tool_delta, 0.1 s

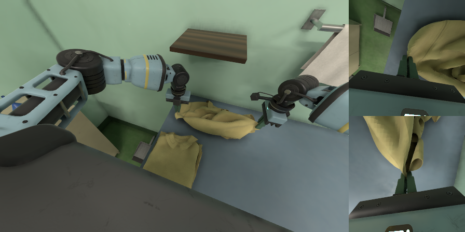R 381 437 292, 0 100 0, 34 0 94, 4. L 18 475 420, 0 100 -1, 98 0 -20, 3. Base. Head 20 52. Camera 519, 0 78 62, 100 0 0

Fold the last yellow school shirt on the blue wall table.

R500500500500500500496 L500501500500500500502 B498485500 E500499
